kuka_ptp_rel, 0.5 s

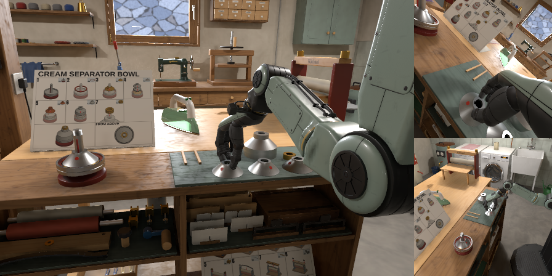R joints 24 -1 110 10 -73 -16, 537 -144 906, 0 0 -100, 99 -14 0, 34, tips 28 36 150, 30 87 150, 5 91 150, -16 92 146. Torso joints 755. Camera -19 345 1199, 77 -56 -30, -58 -81 2

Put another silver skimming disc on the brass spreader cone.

PTP_REL {A1 0.07, A2 0.23, A3 1.21, A4 -0.02, A5 -1.39, A6 0.18}
GRIP(17.7)
